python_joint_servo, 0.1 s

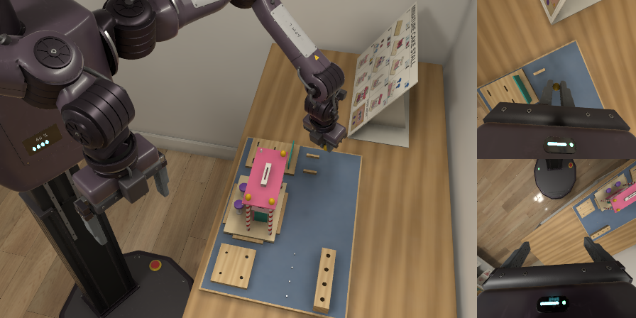R joints 162 10 -127 114 -40 57 -164, 375 -15 520, 0 0 -100, 0 100 0, 110. L joints 76 87 -114 86 -52 -16 0, 331 616 126, 0 30 -96, 100 0 0, 14. Torso joints 893. Base. Camera 782 -181 1114, -46 45 -76, 72 70 -2
right.servo_j([2.827, 0.181, -2.219, 1.981, -0.696, 0.992, -2.868])
right.gripper.move(0.110)
left.servo_j([1.321, 1.514, -1.985, 1.500, -0.903, -0.274, 0.001])
left.gripper.move(0.014)
torso.move(0.893)
base.move(0.000, 0.000, 0.000)

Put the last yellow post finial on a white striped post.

right.servo_j([2.826, 0.180, -2.220, 1.979, -0.696, 0.992, -2.869])
left.servo_j([1.356, 1.651, -1.934, 1.718, -1.012, -0.363, 0.053])
left.gripper.move(0.000)
